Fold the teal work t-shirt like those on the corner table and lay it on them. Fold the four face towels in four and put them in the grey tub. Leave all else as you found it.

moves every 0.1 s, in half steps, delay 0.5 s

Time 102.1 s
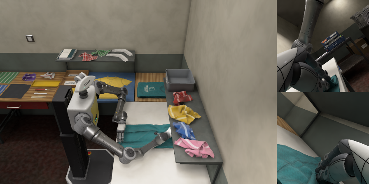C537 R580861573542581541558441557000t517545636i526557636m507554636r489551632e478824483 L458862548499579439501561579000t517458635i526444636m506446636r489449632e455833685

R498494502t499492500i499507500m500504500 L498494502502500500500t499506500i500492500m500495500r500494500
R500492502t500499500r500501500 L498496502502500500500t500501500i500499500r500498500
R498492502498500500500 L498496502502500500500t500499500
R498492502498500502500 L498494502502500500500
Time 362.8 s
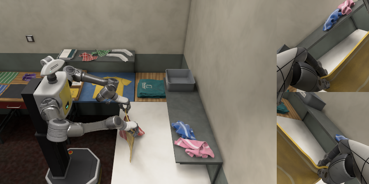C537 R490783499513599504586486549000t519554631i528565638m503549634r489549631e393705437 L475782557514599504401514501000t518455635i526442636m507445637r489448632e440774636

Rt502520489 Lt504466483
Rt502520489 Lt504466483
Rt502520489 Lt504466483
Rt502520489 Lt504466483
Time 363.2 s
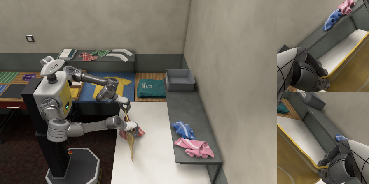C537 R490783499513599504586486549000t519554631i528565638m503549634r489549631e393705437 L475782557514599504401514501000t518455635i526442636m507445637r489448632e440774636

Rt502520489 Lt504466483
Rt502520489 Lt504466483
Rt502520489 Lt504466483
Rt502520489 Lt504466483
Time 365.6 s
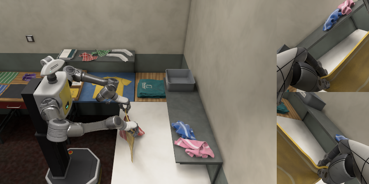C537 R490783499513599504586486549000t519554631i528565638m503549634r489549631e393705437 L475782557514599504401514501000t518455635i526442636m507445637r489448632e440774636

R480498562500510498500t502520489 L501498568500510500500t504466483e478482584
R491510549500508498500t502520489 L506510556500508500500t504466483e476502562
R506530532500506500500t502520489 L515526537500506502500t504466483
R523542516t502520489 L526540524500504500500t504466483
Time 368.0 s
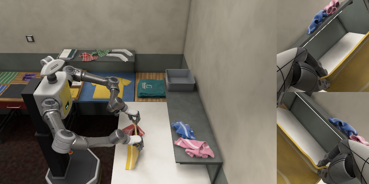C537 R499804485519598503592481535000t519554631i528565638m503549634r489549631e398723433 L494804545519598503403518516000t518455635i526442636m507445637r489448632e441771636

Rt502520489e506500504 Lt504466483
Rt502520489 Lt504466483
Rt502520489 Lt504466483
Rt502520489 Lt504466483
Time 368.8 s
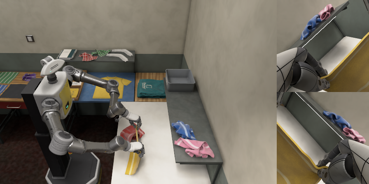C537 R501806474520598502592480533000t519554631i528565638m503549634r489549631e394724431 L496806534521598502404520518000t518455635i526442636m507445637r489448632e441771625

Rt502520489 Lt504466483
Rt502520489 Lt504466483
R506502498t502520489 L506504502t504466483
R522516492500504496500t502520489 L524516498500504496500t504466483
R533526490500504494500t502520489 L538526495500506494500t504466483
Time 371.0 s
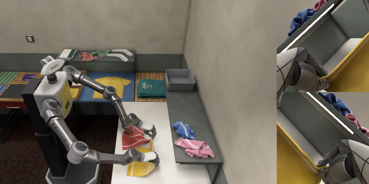C537 R530828470535594502589466529000t519554631i528565638m503549634r489549631e409759442 L529828530536593501409535523000t518455635i526442636m507445637r489448632e435777608

Rt502520489 Lt504466483
Rt502520489 Lt504466483
Rt502520489 Lt504466483
Rt502520489 Lt504466483
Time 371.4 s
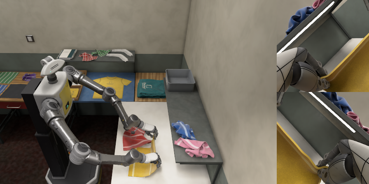C537 R532830470537593502589464528000t519554631i528565638m503549634r489549631e410762443 L531829530537593501410536523000t518455635i526442636m507445637r489448632e434778606

R482504501500504498500t502520489 L484508507500506498500t504466483
R462514503500508496500t502520489 L469520508500510496500t504466483e502516532
R450518506500510496500t502520489 L459528511500514496500t504466483
R448518504500510496500t502520489 L457530511500514496500t504466483
R448520504500510496500t502520489 L457530509500512496500t504466483
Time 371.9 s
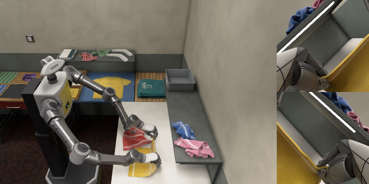C537 R532830470537593501589464528000t519554631i528565638m503549634r489549631e410763443 L531829530538593501410536523000t518455635i526442636m507445637r489448632e434778606

R448522504500510496500t502520489 L454526507500508496500t504466483
R448522502500508496500t502520489e457538489 L455524509502504494500t504466483
R448522502500504494500t502520489e455540491 L453524509500500494500t504466483
R448522504499502492500t502520489e451546493 L452524507500500494500t504466483
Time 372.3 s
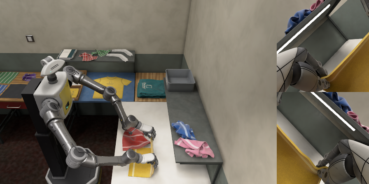C537 R526833471538592500590463524000t519554631i528565638m503549634r489549631e404769440 L526833531540592498412539528000t518455635i526442636m507445637r489448632e435781613

R446522504499500492500t502520489e448550498 L452526507500500494500t504466483
R448524504499500490500t502520489e448552502 L456528507500500494500t504466483
R452528501499500490500t502520489 L458530507499502492500t504466483
R454534503499500492500t502520489 L458534507501502492500t504466483
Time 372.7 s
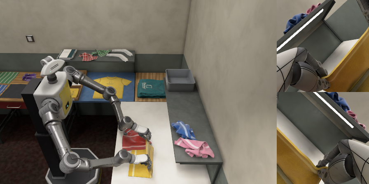C537 R515838472541591497590460519000t519554631i528565638m503549634r489549631e393777436 L517838532543590496416542533000t518455635i526442636m507445637r489448632e433787621

R456536503499500492500t502520489 L460534507501500492500t504466483e482526505
R458536503499502490500t502520489 L460536507499500492500t504466483e484524501
R460538503499502490500t502520489 L464538507499500492500t504466483
R462540503499500490500t502520489 L464540507500500494500t504466483
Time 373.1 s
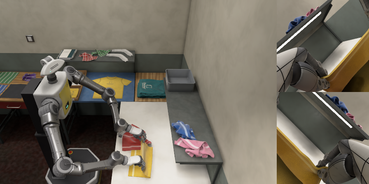C537 R504842473546589496587455519000t519554631i528564638m503549634r489549631e382786435 L508843533548588496417546532000t518455635i526442636m507445637r489448632e430793624

R464544503499500490500t502520489 L466540506500500494500t504466483
R474532500t502520489 L476530506500502494500t504466483
R488514499t502520489 L488514505t504466483
Rt502520489 Lt504466483
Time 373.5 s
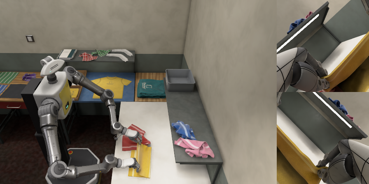C537 R495850474552586496584450519000t519554631i528564638m503549634r489549631e370799438 L500850534553585496421552532000t518455635i526442636m507445637r489448632e426799626

Rt502520489 Lt504466483
Rt502520489 Lt504466483
Rt502520489 Lt504466483
R510486501t502520489 L500496504t504466483
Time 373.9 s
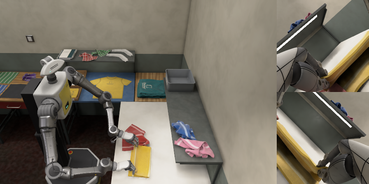C537 R488858474556582496581445519000t519554631i528564638m503549634r489549631e358813447 L494858534557582495423556532000t518455635i526442636m507445637r489448632e422805626

R528472504500500504500t502520489 L506494504t504466483
R540464503501500508500t502520489 L510492503t504466483
R544462503499502508500t502520489 L512492501t504466483
R544468503499502508500t502520489 L510490501t504466483
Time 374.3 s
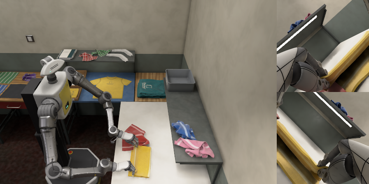C537 R488859474556582496581445519000t519554631i528564638m503549634r489549631e358814448 L494858534557582495424556532000t518455635i526442636m507445637r489448632e422805626

R544474503501500508500t502520489 L510490503500500502500t504466483
R546476505501500508500t502520489 L510492503t504466483
R548476505501500508500t502520489e568452499 L510492501500500502500t504466483
R522488502t502520489e536478501 L502496502t504466483
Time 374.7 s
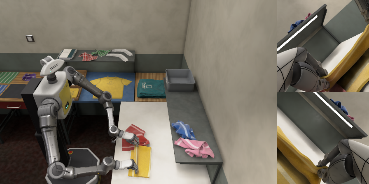C537 R495854474554584496583448519000t519554631i528564638m503549634r489549631e365807443 L496857534557582495424556532000t518455635i526442636m507445637r489448632e422804626

R486506501500500496500t502520489e486518507 L494502502t504466483
R462518499497500492500t502520489 L486506503500500498500t504466483
R458520497499500490500t502520489 L482506503500500496500t504466483
R460522499499500490500t502520489 L484508503t504466483
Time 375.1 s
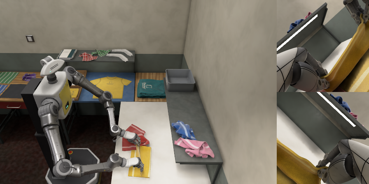C537 R505849475549587497586453519000t519554631i528564638m503549634r489549631e379797440 L499856534556582495423555532000t518455635i526442636m507445637r489448632e423803625

R462526499499500492500t502520489 L488508503t504466483
R462526497499502492500t502520489 L490510503t504466483
R462526497499502492500t502520489 L488510503t504466483e500502498
R462524497500500494500t502520489 L486506503t504466483
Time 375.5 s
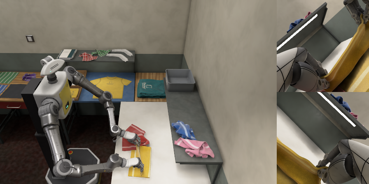C537 R503851475550586496585451519000t519554631i528564638m503548634r489549631e379797440 L498856534557582495423555532000t518455635i526442636m507445637r489448632e423803625

R464524497t502520489 L486504505t504466483
R474516498t502520489 L490504505t504466483
Rt502520489 Lt504466483
R496500500t502520489 Lt504466483
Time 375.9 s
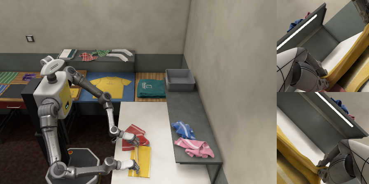C537 R495857474555583496582446519000t519554631i528564638m503548634r489549631e367808445 L496859534557582495423555532000t518455635i526442636m507445637r489448632e421805625

R498498500t502520489 Lt504466483
Rt502520489 Lt504466483
Rt502520489m502494496 Lt504466483
Rt501514492i493475490m502497497r500505501 L496496504t503473487i496516493m498509494r500497500
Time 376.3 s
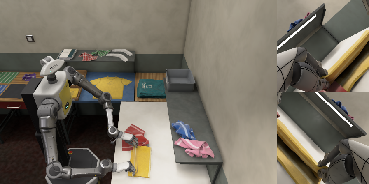C537 R489861474557582496581445519000t519554631i528564638m503548634r489549631e358816450 L493860534557582495423556532000t518455635i526442636m507445637r489448632e421805626

R498496500t498496500i497492497m503509501r500510502 Lt500492495i498502497m499497498r500492500
R496494500t496479503i499506497m502521501r499519501 L496496504t498511499i499491499m500484501r500483500
R496492500t495474504i501506497m502525503r500520501 L496494504t497516500i499488499m501488499r500486500
R494492500t494468506i499508497m502524502r500512499 L496492502t497518501i499488500m500487499r500492499
R494492502t495471504i500507498m502518501r501506499 L494492500t499509500i499493500m500495498r500494500
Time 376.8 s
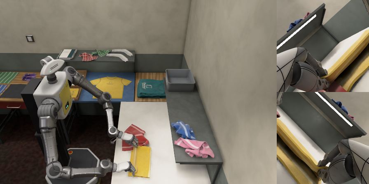C537 R489861474557582496581445519000t519554631i527564638m504549634r488550631e358816451 L493860534557582495423555532000t518455635i526442636m507445637r489448632e421806626

R492492503t499494501i500504500m501506500 L492494503t500502500i500498500m500498500r500496500
R490492503t501503500i500500501m500499501 L490494503i500501500
R480490503t501507500i500498501m499495501 L482490503
R468484504m499496500 L468484504
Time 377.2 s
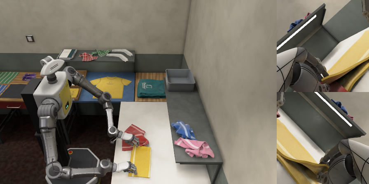C537 R488860474557582496581445519016t516537633i525570635m506569635r488571632e357816450 L493860534557582495423555532018t516466634i525432635m507432636r489432632e421806626

R460478505500500502500 L460478505500500502500
R458470505500500506500 L456472503500500506500e503496516
R460462507501500512500 L458464503501500514500e511488515
R464452505502500522500 L464454505504500522500e515482515
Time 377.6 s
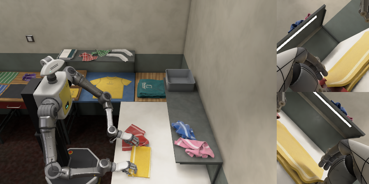C537 R487859474557582496581445519035t514525635i525575635m507577636r489574631e356815449 L491858534557582495423555532027t515471634i525428635m507428635r489428631e421806627

R476444504502500530500 L476444504504500528500e523472510
R490438501500500532500 L490436503502500532500e528462504
R496454500500500524500 L498452500502500524500e524470498
R496476500 L498478500
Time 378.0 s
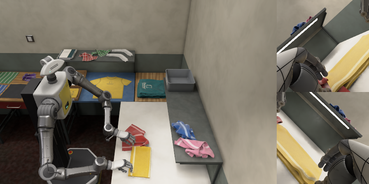C537 R478854475554584496583447518030t515528635i525574635m506574636r489574631e352808442 L483854535554584495421553532026t515471634i525428635m507428635r489428631e421806631

hold
hold
hold
hold
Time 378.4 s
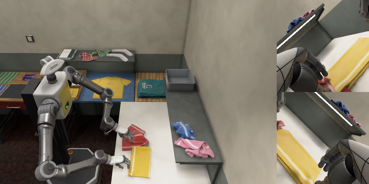C537 R474843475537593497592464518030t515528635i525574635m506574636r489574631e361782426 L479842536536593496413535533026t515471634i525429635m507428635r489428631e425801634

hold
R500498502
R500498502
hold
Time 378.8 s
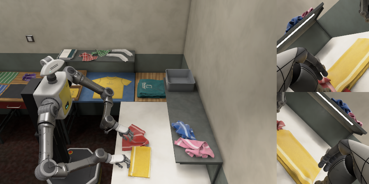C537 R473842475534594497593467518030t515528635i525574635m506574636r489574631e364776424 L478841535534594497412533534026t515471634i525429635m507428635r489428631e426799634

hold
L486518505499500512500
L474538508500500524500
L471546510500502528500
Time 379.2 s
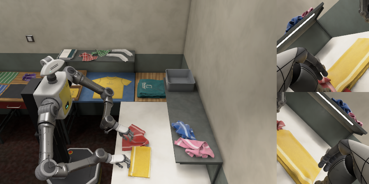C537 R474842475534594497593467518030t515528635i525574635m506574636r489574631e364776424 L478841535534594497412533534026t515471634i525429635m507428635r489428631e426799634

L471548510500502528500e494506504
L474548508502502528500e498502498
R498498502 L482546505504500528500e499502490
L490546503506500526500e503498480
L496544500506500524500
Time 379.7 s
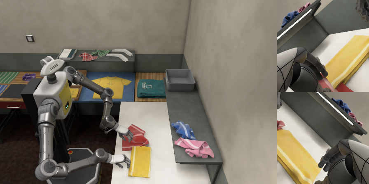C537 R474842475534594497593467518030t515528635i525574635m506574636r489574631e364776425 L476846536526597497409525534026t515471634i525429635m507428635r489428631e425801635

L498528500505500516500
L498514502
L496510502
L494510504
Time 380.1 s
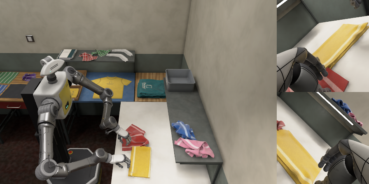C537 R474842475534594497593467518030t515528635i525574635m506574636r489574631e364776425 L470857538505600499406505535026t515471634i525429635m507428635r489428631e424802635

L489504519
L483502537
L479502548
L477502548
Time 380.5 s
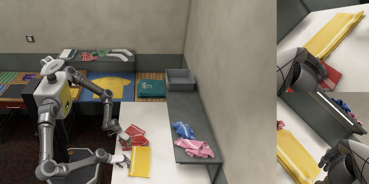C537 R474842475534594497593467518030t515528635i525574635m506574636r489574631e364776425 L469864538493600503407493535026t515471634i525429635m507428635r489428631e424802631

L477502548e495500544
L477502546
L473502542
L467502538
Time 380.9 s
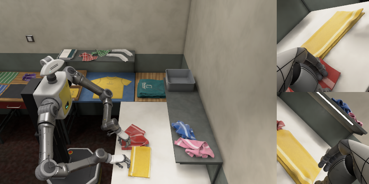C537 R474842475534594497593467518030t515528635i525574635m506574636r489574631e364776425 L467865541494600503406493535026t515471634i525429635m507428635r489428631e423803635

L463502537
L463502539
L463502537i500499500
L463502537
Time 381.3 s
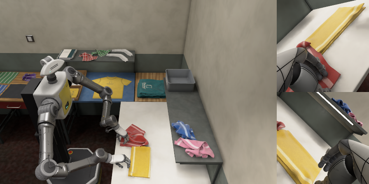C537 R474842475534594497593467518030t515528635i525574635m506574636r489574631e364776425 L463865551494600502406494535026t515471634i525429635m507428635r489428631e421804645

L463502537m500501499e486500535
L464502535i500499501
L477502522
L489502509
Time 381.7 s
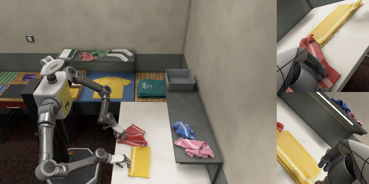C537 R474842475534594497593467518030t515528635i525574635m506574636r489574631e364776425 L456865558494600502406494535026t515471634i525429635m507428636r489428631e418806654

L496502504i500501500
Lm500500501
hold
Lt500501500m500499500r500499500
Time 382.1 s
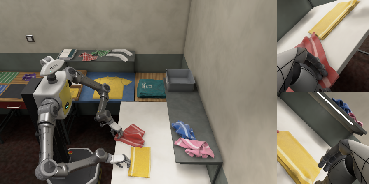C537 R474842475534594497593467518030t515528635i525574635m506574636r489574631e364776425 L449865565494600502406494535027t515471634i525428635m507428635r489428631e414807661

R500496506500492502500t499496500i500503500m500503500r500504500 L498486504t499504500i500496500m500494500r500495500
R503494512500484506500t499493500i500507500m500507500r500507500 L498466504t499507500i500491500m500490500r500492500
R505494516501478508500t498490500i500510500m500510500r500510500 L498452504t498509500i500488499m500489500r500490500
R507494516501476508500t498490499i500511500m500511500r500510500 L501452508500502500500t498510500i500490499m500490500r500490500
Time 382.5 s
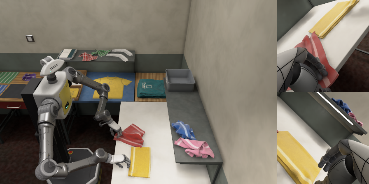C537 R474842475534594497593467518030t515528635i525574635m506574636r489574631e364776425 L448865566494600502406493535027t515471634i525428636m507429635r489428631e414807662

R505494516500476506500t498490499i500510500m500510500r500510500 L503460520500506498500t498510500i500491500m500491500r500490500e514470525
R505492516500478506500 L507468536498510498500
R505492516501478508500 L509474545498512498500
R505492516501478508500 L510478549498514498500
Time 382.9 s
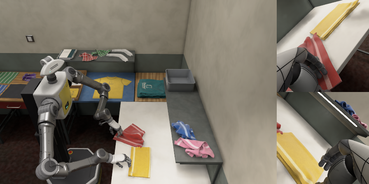C537 R475842477532595500592469525040t514523635i525579635m506579636r489580631e366774424 L448861566494600502406493535039t514476634i525421636m507421635r489421631e414806663

R505494516501476508500 L509478547498514496500
R505494516501476508500 L511476545498514496500
R507492514500478506500 L511476545498512498500
R507494516498478506500 L509476547498512498500e493456549
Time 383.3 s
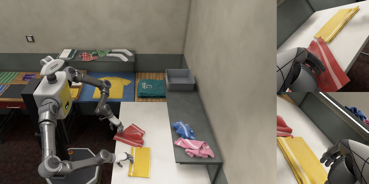C537 R476842480527596505587474541062t512512634i525590635m506590636r489591631e372767424 L449853572495600502408495540060t512487634i525410636m507411635r489410631e417800668

R505494516499478508500 L509478547500514496500
R505494516501478508500 L509478547500514496500
R503494512500484506500 L506484534498508498500
L501492514
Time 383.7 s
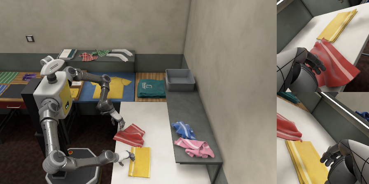C537 R478841483520598510580478556063t512511634i525591635m506591636r489591631e380757424 L452848581498600501413498549061t512487634i525410636m507410635r489410631e415793680

hold
hold
hold
hold
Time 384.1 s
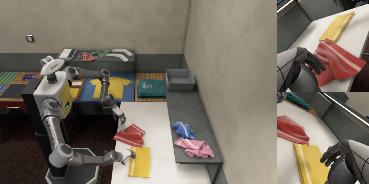C537 R479840486514598512571482568063t512511634i525591635m506591636r489591631e391747428 L455844591500600501418500557061t512487634i525410636m507410635r489410631e412784690

B502500500
L498498502 B510498500
B522496499
B532495499
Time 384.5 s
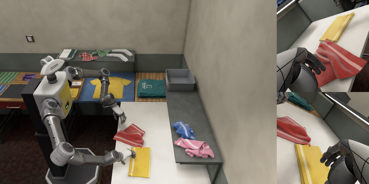C537 R479840486512598512570482569063t512511634i525591635m506591636r489591631e393745429 L455843591500600500418500558061t512487634i525410636m507410635r489410631e412783692

B537494499
B534494499
B525496499
hold
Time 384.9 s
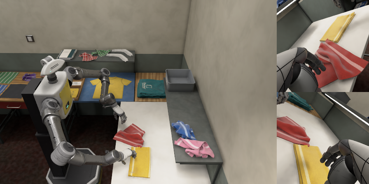C537 R481839486513598512570482569063t512511634i525591635m506591636r489591631e395745429 L457843591501600500418501558061t512487634i525410636m507410635r489410631e413783692

hold
hold
hold
hold
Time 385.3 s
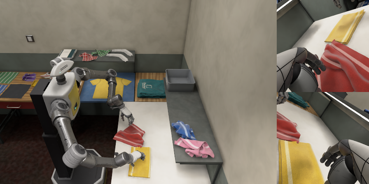C537 R498841483512599512571483569063t512511634i525591635m506591636r489591631e409745426 L474844588500600500418500558061t512487634i525410636m507410635r489410631e428783689

hold
hold
hold
hold
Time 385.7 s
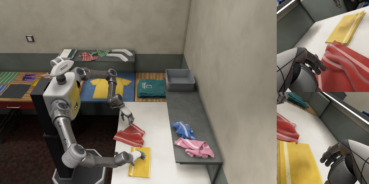C537 R496839483513598512571482569063t512511634i525591635m506591636r489591631e411744425 L473843588501600500418501558061t512487634i525410636m507410635r489410631e431783689

hold
hold
R500510502e506512504 L500510502e502510498
R498524502e504528504 L498524502e502526498
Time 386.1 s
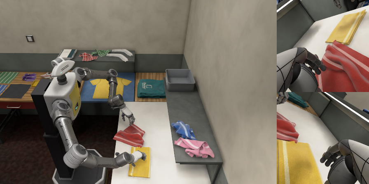C537 R498840483512598512571483569063t512511634i525591635m506591636r489591631e411745425 L474843588500600500418500558061t512487634i525410636m507410635r489410631e431783688

R496536502e504540502 L496536500e502538498
R498536500e504538502 L498536500e502538498
R498526500e504530504 L498528502e502528500
R498510502 Le502514500
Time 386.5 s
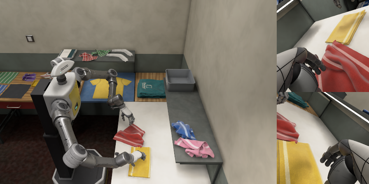C537 R497840483512598512571482569063t512511634i525591635m506591636r489591631e411745425 L474843588500600500418500558061t512487634i525410636m507410635r489410631e431783689

hold
hold
hold
hold
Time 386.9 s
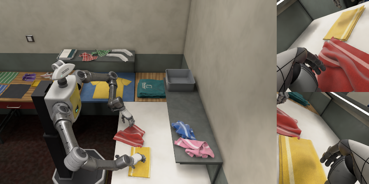C537 R497848483512598512571483569063t512511634i525591635m506591636r489591631e411752425 L474851588500600500418500558061t512487634i525410636m507410635r489410631e431790688

R503502518498486502500t500499500i500501500m500501500r500501500 L505500510500502500500
R506506532494472502500 L507502520500506502500
R511508537492468503500 L510504527502508502500
R509508537492468505500 L512502527502506502500
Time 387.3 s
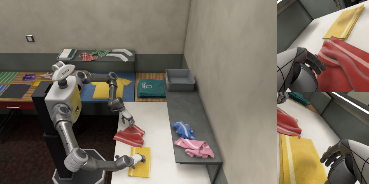C537 R497849483512598512571482569063t512511634i525591635m506591636r489591631e411754425 L474852588500600500418500558061t512487634i525410636m507410635r489410631e431792689

R509506537492468505500 L510500523500506502500
R509506535492468505500 L510502523500506502500
R507506536492466505500 L510502525502508502500
R507508536492466505500 L510502523502508502500
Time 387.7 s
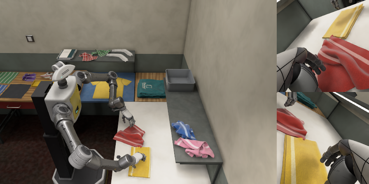C537 R499850487510599511561485578065t512510634i525591635m506591636r489592631e417751429 L475852590499600500420499560061t512487634i525410636m507410635r489410631e430790690

R506516534492468503500 L510502523500506500500
R504526530492468503500 L510502523500506500500
R504532526492468503500 L510502523502506502500
R502532522492470503500e538534549 L508502522502506502500
